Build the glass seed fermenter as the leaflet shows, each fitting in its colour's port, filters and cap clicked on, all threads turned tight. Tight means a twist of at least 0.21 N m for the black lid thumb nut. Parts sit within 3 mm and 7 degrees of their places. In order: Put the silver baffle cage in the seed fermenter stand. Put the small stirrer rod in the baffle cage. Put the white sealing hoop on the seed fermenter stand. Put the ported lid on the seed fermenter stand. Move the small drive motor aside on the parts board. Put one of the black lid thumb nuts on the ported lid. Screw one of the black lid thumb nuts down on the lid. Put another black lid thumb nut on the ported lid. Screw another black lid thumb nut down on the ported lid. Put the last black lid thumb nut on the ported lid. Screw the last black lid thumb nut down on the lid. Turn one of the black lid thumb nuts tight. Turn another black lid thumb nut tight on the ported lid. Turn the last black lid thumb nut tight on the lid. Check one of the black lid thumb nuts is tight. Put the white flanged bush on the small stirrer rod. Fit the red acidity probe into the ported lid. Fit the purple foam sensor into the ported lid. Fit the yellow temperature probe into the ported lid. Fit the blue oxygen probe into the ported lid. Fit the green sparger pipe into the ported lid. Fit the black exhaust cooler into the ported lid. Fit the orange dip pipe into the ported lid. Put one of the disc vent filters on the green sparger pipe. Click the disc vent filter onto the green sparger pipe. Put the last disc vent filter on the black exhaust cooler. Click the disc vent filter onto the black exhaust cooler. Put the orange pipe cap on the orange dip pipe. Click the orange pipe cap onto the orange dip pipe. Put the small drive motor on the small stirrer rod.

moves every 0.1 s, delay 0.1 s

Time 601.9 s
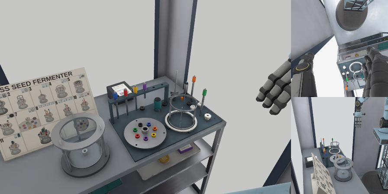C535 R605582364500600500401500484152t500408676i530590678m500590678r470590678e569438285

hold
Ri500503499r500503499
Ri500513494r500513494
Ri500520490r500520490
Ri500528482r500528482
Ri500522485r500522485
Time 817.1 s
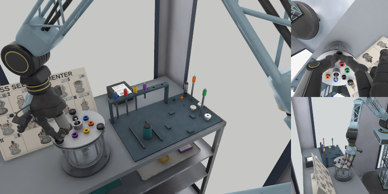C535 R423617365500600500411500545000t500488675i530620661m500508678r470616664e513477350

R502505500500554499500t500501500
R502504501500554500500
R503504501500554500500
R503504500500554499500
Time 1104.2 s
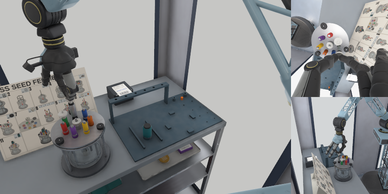C535 R428596395498600502430497571001t500485674i530614666m500508674r470613666e519472348

R500514501i500505496m500500501
R500510501t500501500i500503498r500499500
R500504501t500499500i500501499m500500501r500498501
R500499501m500501500e504499500
R500494500t500499500e504497499
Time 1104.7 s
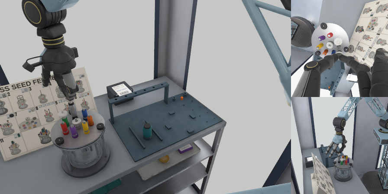C535 R428596395498600502430497571002t500484674i530613667m500509674r470613666e520472348

R501494500t500499500m500501500e503497499
Rt500496500i500501499m500504500r500501500e501497499
Rt500492501i500505496m500511502r500506496
Rt500488501i500508494m500515503r500508494
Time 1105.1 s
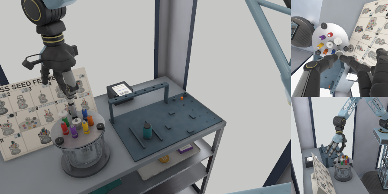C535 R428595395498600502430497571006t500482674i530613666m500511674r470614665e520471348

Rt500486501i500509493m500517503r500508494
Ri500507494m500513502r500506495
R500505500
R500510500i500502498m500504501r500502498
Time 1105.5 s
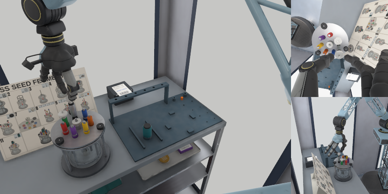C535 R428595395497600502430497571037t500469676i530622659m500529677r470623659e520471348

R500511500i500504496
R500507500
R500504500
R501503500
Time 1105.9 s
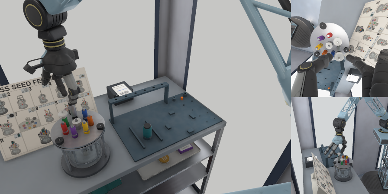C535 R428598395497600502430497571041t500467676i530621660m500531678r470624657e519472349

hold
hold
hold
Rt500503500i500503497m500496500
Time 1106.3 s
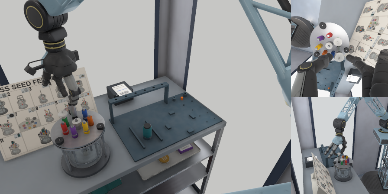C535 R428599395497600502430497571041t500467676i530621660m500531678r470624657e519473349

Rt500504500m500495500
Rt500504500m500495500
Rt500504500m500495500
Rt500504500m500495500
Rt500504500m500495500
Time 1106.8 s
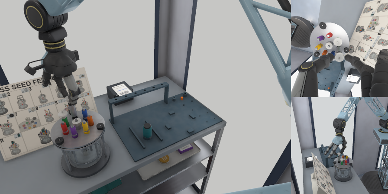C535 R428599395497600502430497571031t500471676i530620661m500526678r470624657e519473349

Rt500501500m500498499
Rt500503499i500503497m500494498r500498502
Rt500505498i500499501m500490496r500493506
Rt500507498i500495504m500488496
R500498500i500493506r500492506
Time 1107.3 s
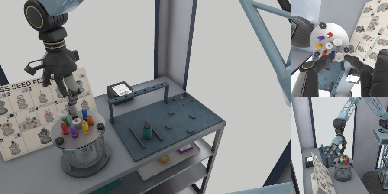C535 R428599395497600502430497571028t500472676i530618663m500523678r470620661e519473349

R500495500t500507498i500492506r500492506
R500493500i500493505r500492506
Rr500492505
Ri500499501r500492505
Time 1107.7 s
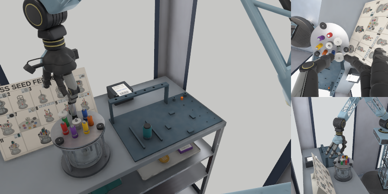C535 R428597395497600502430497571027t500472676i530607671m500523678r470611668e520472348

Rr500492505
Ri500501499r500492505
R500501499r500492505
R500503500
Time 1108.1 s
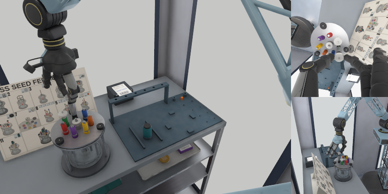C535 R428597395497600502430497571027t500472676i530607671m500523678r470601674e520472349

R500504500i500497502
R501503500
R501502500
hold
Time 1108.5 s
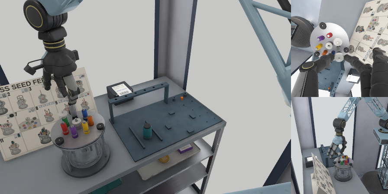C535 R428599395498600502430497571027t500472676i530605672m500523678r470598675e519472349

R500500500
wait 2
R500500500t500504499m500495499
Rt500501500m500499500
Rt500499500m500501500
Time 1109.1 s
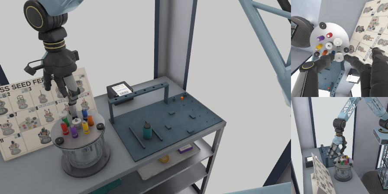C535 R428599395497600502430497571028t500472676i530604672m500523678r470598676e519473349

hold
Rt500498500m500501500
hold
Rt500494500i500501499m500505500r500502499
Ri500510493m500507500r500514492
Rt500496500i500515489m500506500r500519488
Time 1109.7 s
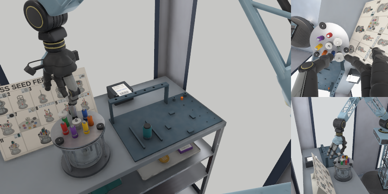C535 R428599395497600502430497571038t500467676i530606671m500529678r470601674e519473349

Ri500516488r500517488
Ri500512491r500511491
Ri500507494r500509492
R500494500i500504497
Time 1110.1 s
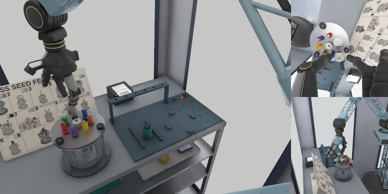C535 R428599395497600502430497571043t500466676i530623659m500532678r470615665e519473349

R500483500i500502498
R501475500r500507494
R501475500r500507494
R500483500
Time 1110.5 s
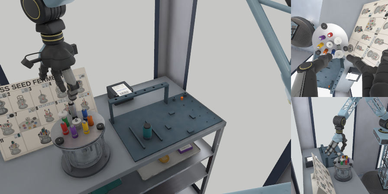C535 R428592395497600502430496571043t500466676i530624657m500532678r470619662e521470347

R500492500
Rr500503497
hold
hold
R509495510t500503500m500496500r500502498
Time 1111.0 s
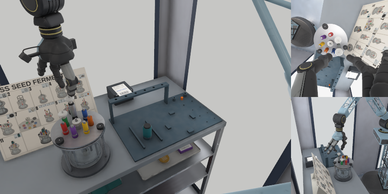C535 R428589395497600502430497571043t500466676i530625657m500532678r470623659e522469346

R521491520t500505500m500495500
R535498529501501500500m500495500
R543510530500502500500t500505500m500495500e523500510
R546518531500503499500t500505500m500495500e523502513
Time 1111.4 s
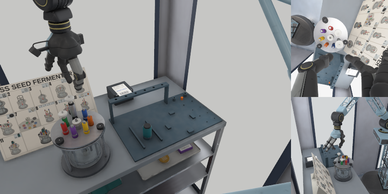C535 R438588403498600503430496572034t500470676i530625657m500527678r470622660e528468348

R547518533t500502500m500497500
R547518531501502499500t500508498i500496503m500488496r500501499
R546518531501502500500t500502500i500499500m500499500r500503497
R547518531501502499500t500506499i500498501m500492498r500502498
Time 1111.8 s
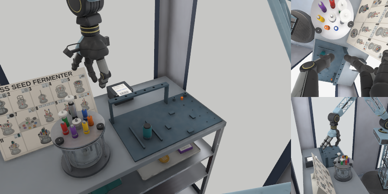C535 R454594415498600503432497573026t500473676i530624657m500522678r470621660e535469352

R548518532500502499500t500499501i500503498m500505502r500505496
R547517532500502499500i500502499
R546517532501502500500
R546518532501502500500r500501499e522510515
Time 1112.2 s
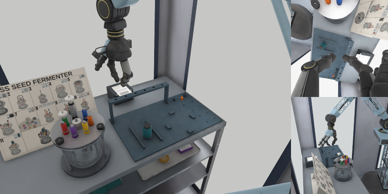C535 R473602428499600503434497575021t500476675i530625657m500521678r470623658e543471357

R547518531501502499500e522511516
R547518532501503499500
R546518531
R546518531501502500500
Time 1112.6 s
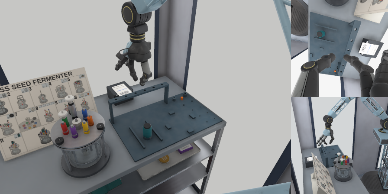C535 R494610443500600504437497578024t500475676i530625657m500523678r470625657e553477366

R547518532501502500500
R547518531501502499500
R546518531501502499500
R546518531501502499500
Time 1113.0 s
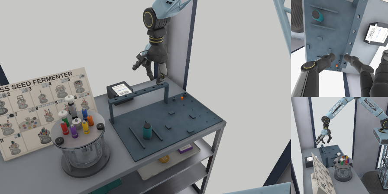C535 R513617456501600505439497579024t500475676i530625657m500523678r470625657e561483372

R547518532501502500500
R547518532501502500500e523523516
R546518531501503499500e523525516
R546518531e521526516
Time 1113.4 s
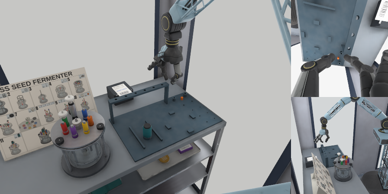C535 R532625469501600505441497581024t500475676i530625657m500523678r470625657e570493379

R544520530501502499500
R534529523
R521540514
R508545507
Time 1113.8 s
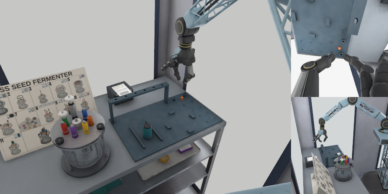C535 R547633479502600505443497582024t500475676i530625657m500523678r470625657e575501384

R502542503
R500532501
R500522500
R501513500
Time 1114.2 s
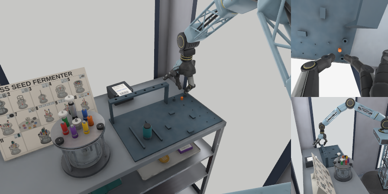C535 R549650481502600505443497582024t500475676i530625657m500523678r470625657e575513390

R500508500
R500505501
hold
R500501500
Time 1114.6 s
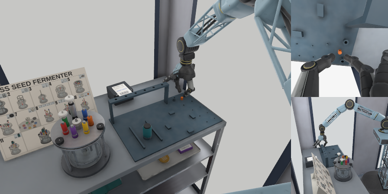C535 R549654482502600506443497582024t500475676i530625657m500523678r470625657e575515390

hold
hold
R500509500
R500517501
R500520502
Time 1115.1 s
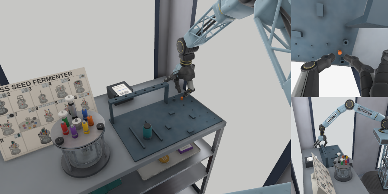C535 R549656482502600506443497582024t500475676i530625657m500523678r470625657e574517391

R500515502
R500510501
R500507500
R500505500
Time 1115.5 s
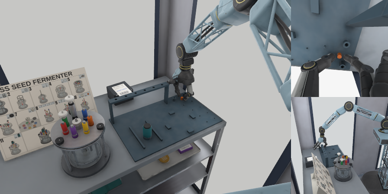C535 R549662482502600506443497582024t500475676i530625657m500523678r470625657e574521393

hold
R500502500
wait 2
Rt500503500m500496500
Rt500505500m500495500
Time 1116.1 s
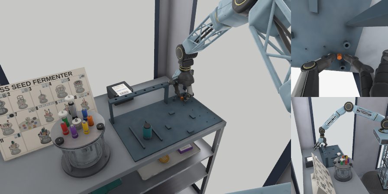C535 R549662482503600506443497582024t500475676i530625657m500523678r470625657e574521393

Rm500495500
R500502500t500505500m500495500
Rt500505500m500495500
Rt500506500m500495500
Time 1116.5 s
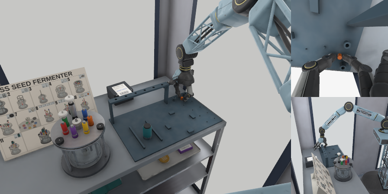C535 R549662482503600505443497582017t500477676i530625657m500518678r470625657e574521393

Rm500495500
Rt500502499m500499499
Rt500504498i500498502m500494497r500498502
Rt500506497i500494505m500490495r500494505
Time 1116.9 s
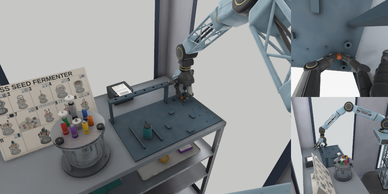C535 R549662482503600505443497582012t500480676i530625657m500515679r470625657e574521393

Rt500508497i500493506m500487495r500493506
Ri500492506m500488496r500493506
R500494500i500492506m500489496r500492506
R500480499i500492506r500492506
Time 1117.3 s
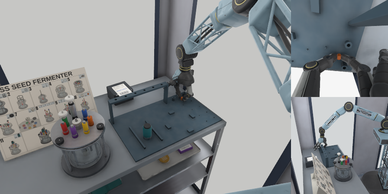C535 R549663482503600506443497582010t500481675i530617664m500514678r470618663e574521393

R499463499i500492505r500492506
R499449497i500492505r500492505e506467486
R499443497i500492505
R500440498i500492505r500497502
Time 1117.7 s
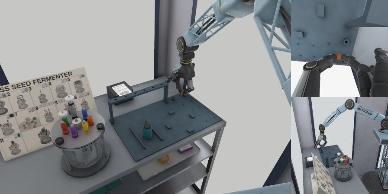C535 R549647481502600506443496582010t500481675i530607670m500514678r470608670e575508387

R492445493499504500500i500492505r500496502
R479455483499509500500i500494503r500495503
R467469472499514500500r500497502
R460479465499517500500r500497501
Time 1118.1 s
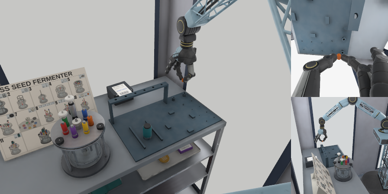C535 R545628478503600506448496585010t500481675i530600675m500514678r470603673e573497382

R457486462499518500500i500498501
R456488461499519500500i500497501r500499500e470475481
R456488461499519499500r500497501e470476480
R456488461500519500500r500495502e470478480
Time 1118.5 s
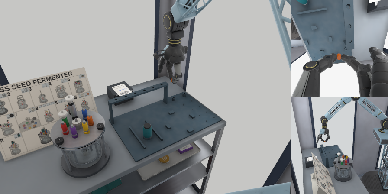C535 R529621463504600505471496596010t500481675i530597676m500514678r470600674e562485373

R456488461500519500500
R456489460499519500500
R456488461499519500500
R456489461499519500500
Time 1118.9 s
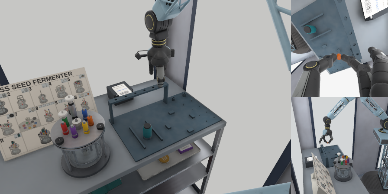C535 R509616445505600504501496600010t500481675i530595676m500514678r470596676e546474362

R456488461499519500500
R456488461499519500500
R456488461499519500500
R456488462500519500500e476490478
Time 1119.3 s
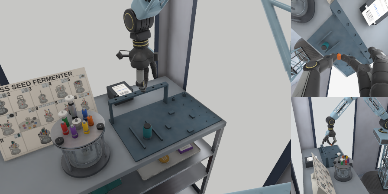C535 R493612431506600502525496597010t500481675i530595676m500514678r470596676e537470354

R456488461500518499500e477491479
R457488461499518500500e477492479
R456488461499519500500e477493478
R456489461499519500500
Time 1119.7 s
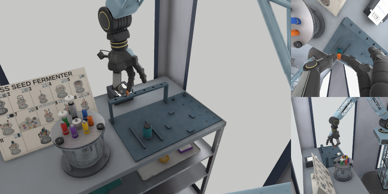C535 R473606413506600500552497585010t500481675i530595676m500514678r470596676e525465342

R456488461500519500500
R457488462500519500500
R459490463500518500500
R463492467499516500500
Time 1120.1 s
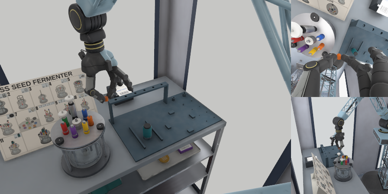C535 R458602399506600499571496570010t500481675i530595676m500514678r470596676e518463335

R472498476499512500500
R485507487500506500500
R495513495500502500500
R500512499
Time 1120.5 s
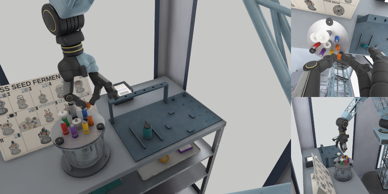C535 R446601388506600498582496557010t500481675i530595676m500514678r470596676e512464330

R501507501
R501504501
R500502500
hold
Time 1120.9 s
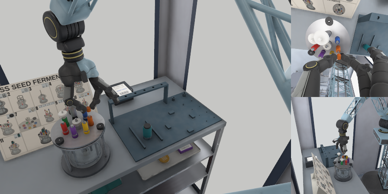C535 R446605388506600497583496556010t500481675i530595676m500514678r470596676e511465331

hold
hold
R499505500501500500500
R497511500
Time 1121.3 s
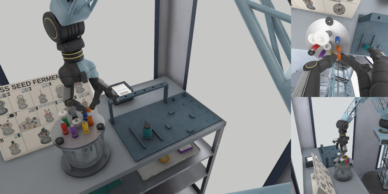C535 R446605388506600497582496556010t500481675i530595676m500514678r470596676e510465331

R497513499501500500500
R499510500
R501507500
R501506500
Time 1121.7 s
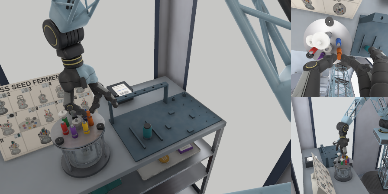C535 R445610388506600499582496556010t500481675i530595676m500514678r470596676e508467332

R500505500
R500503500
R500501500
hold
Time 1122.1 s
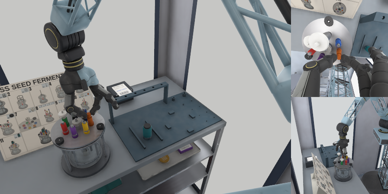C535 R445612388506600499582496556010t500481675i530595676m500514678r470596676e507468333

hold
Rt500503499m500494498
Rt500499500m500499500
Rm500501500
Rt500499500
Rt500499500m500501500
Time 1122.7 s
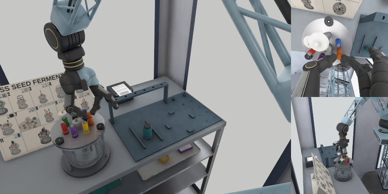C535 R445612388506600499582496556012t500480676i530595676m500515678r470596676e507468333

Rt500499500m500501500
Rt500495500i500502499m500505500r500502499
Rt500495500i500515492m500508500r500515492
Rt500496500i500517491m500506500r500520489
Rt500499500i500517490m500503500r500520488
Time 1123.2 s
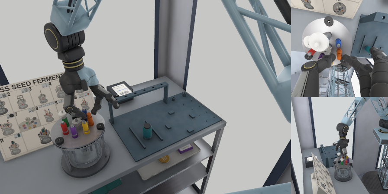C535 R445612388506600499582496556024t500475676i530606671m500522678r470607670e507468333

R501497500i500516489r500515489
R501491500i500513490r500509492
R500488499501500501500i500510492r500507494
R500490499502500502500
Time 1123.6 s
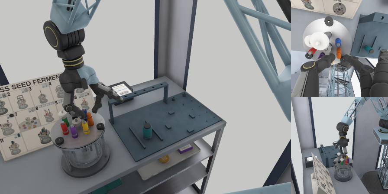C535 R445609388506600499583496556024t500475676i530622660m500523678r470622659e509466331

R500494498502500502500i500503497
R501496499502500502500
hold
Ri500503497
